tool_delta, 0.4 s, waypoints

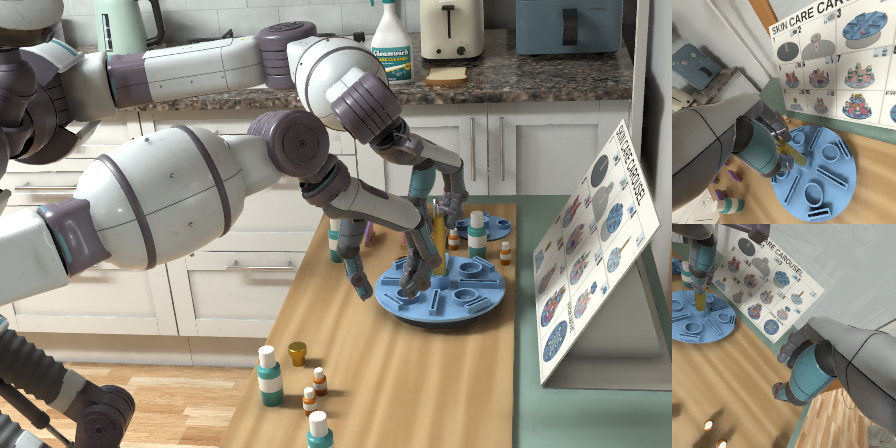R 18 608 1095, -1 100 0, 99 1 14, 38, tips 21 29 153, 34 87 155, 9 87 155. L 110 657 1382, 0 100 1, -76 0 -65, 23, tips 22 -37 153, 34 -79 155, 9 -80 154. Base. Camera 821, -4 42 90, 100 8 0

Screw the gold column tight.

R500500500500500501500t500500500i500500499m499501500 L500500500500500505480t501486497i499510498m500508498 B500500500
